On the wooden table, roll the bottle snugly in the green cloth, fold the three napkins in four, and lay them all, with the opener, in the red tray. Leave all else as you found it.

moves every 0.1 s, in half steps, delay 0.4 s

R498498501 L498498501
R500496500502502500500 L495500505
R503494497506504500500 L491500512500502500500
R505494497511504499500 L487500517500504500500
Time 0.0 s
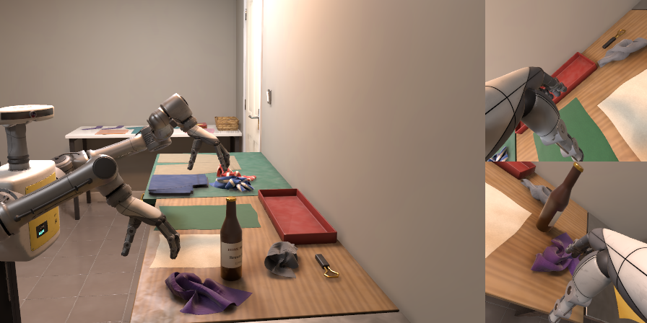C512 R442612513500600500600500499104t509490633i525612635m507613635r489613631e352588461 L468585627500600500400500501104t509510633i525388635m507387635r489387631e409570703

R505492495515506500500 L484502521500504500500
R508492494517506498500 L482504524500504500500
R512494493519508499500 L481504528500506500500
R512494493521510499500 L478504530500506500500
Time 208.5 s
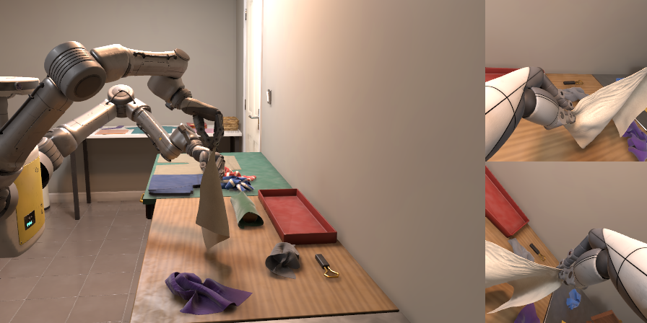C512 R477555565517592464598487514000t519553632i527560637m505547633r489551631e405502502 L473589605500565424400500499000t517457635i525447635m509446636r489448632e378533692

R498510485515498506500t503525487 L499478498519498499500t504465483e494432424
R498508485513498505500t503525487 L497480497521498499500t504465483e495450439
R498510485514498503500t503525487 L489486493520500503500t504465483e497472462
R497510487514498503500t503525487 L486490490517500504500t504465483e500488484
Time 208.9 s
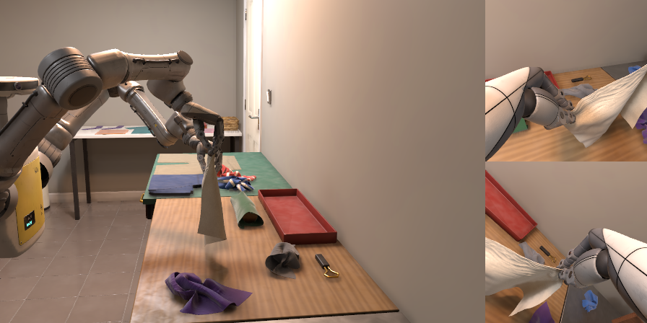C512 R477559561512597478598491515000t519552633i527559637m505547633r489551631e407506490 L471584606501578437400500498000t517457635i525447635m509446636r489448632e374512678

R496514484517496506500t503525487 L488482491522500501500t504465483e501498496
R495520480520496509500t503525487 L489474493529500501500t504465483e500498498
R494522476522498510500t503525487 L490472491528498503500t504465483e501498494
R493522478522498510500t503525487 L492470492526498502500t504465483e504498491
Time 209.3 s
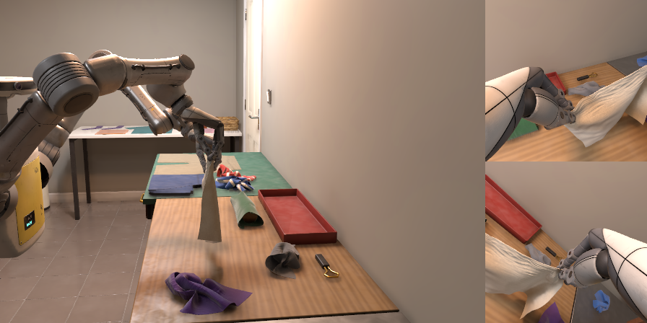C512 R476561559509599489598493516000t519552633i527559637m505547633r489551631e408509483 L470581606501585448400500497000t517457635i525447635m509447636r489448632e371501667

R494522482518496509500t503525487 L491474494525500500500t504465483e508500492
R494520484516498508500t503525487 L493478496522500501500t504465483e512502495
R495516488513498507500t503525487 L495482497516498502500t504465483e514504495
R496510491509498504500t503525487 L497484497512498501500t504465483e512504495
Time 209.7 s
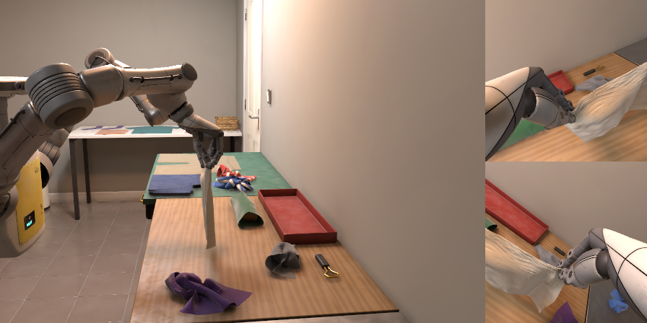C512 R475566555503600504598496517000t519552633i527559637m505547633r489551631e408514472 L469576606501594466400499495000t517457635i525447635m509447636r489448632e370500666

R495506495508500502500t503525487 L496490499508500500500t504465484e509502496
R496500499504500501500t503525487 Lt504465484
Rt503525487 Lt504465483
Rt503525487 Lt504465483
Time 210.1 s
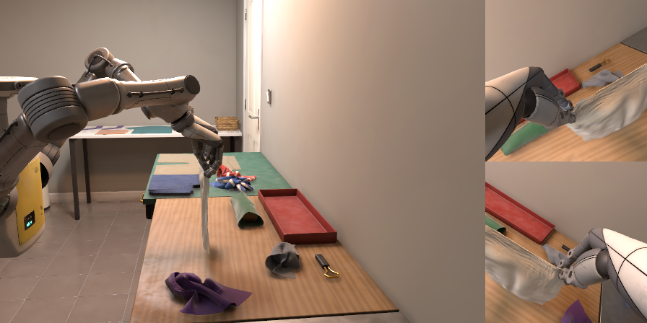C512 R474570552498599514598500519000t519552633i527559637m505547633r489551631e408519464 L468572605500598480400499494000t517456635i525447635m509447636r489448632e370499665

Rt503525487 Lt504465483
Rt503525487 Lt504465483
Rt503525487 L498498501t504465483
R499498498t503525487 L497498503t504465483
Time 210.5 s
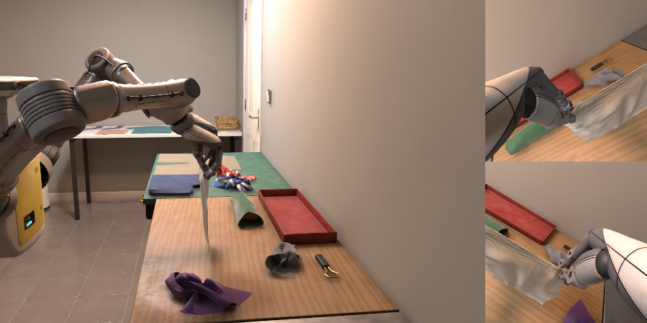C512 R474571552497599517598500519000t519552633i527559637m505547633r489551631e408521462 L467571605500598482400499495000t517456635i525447635m509447636r489448632e371499665

Rt503525487 Lt504465483
Rt503525487 Lt504465483
Rt503525487 Lt504465483
Rt503525487 Lt504465483
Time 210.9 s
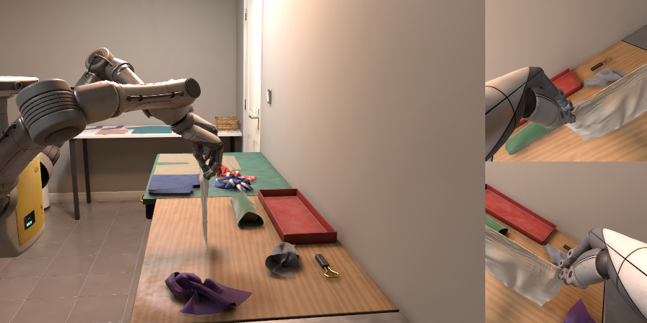C512 R474571552497599517598500519000t519552633i527559637m505547633r489551631e408521462 L468571605500598482400499495000t517456635i525447635m509447636r489448632e371499665

Rt503525487 Lt504465483
Rt503525487 Lt504465483
Rt503525487 Lt504465483
Rt503525487 Lt504465483
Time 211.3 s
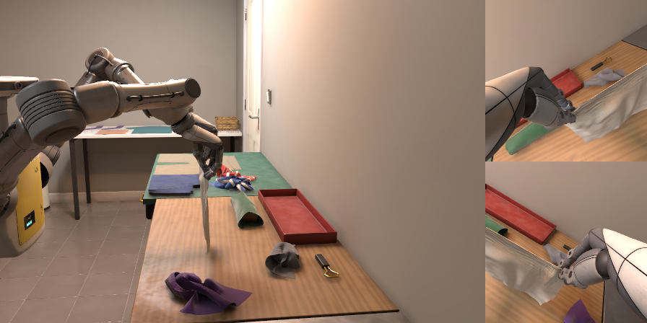C512 R474571552497599517598500519000t519552633i527559637m505547633r489551631e408521462 L468571606500598482400499495000t517456635i525447635m509447636r489448632e371499665

Rt503525487 Lt504465483
Rt503525487 Lt504465483
Rt503525487 Lt504465483
Rt503525487 Lt504465483
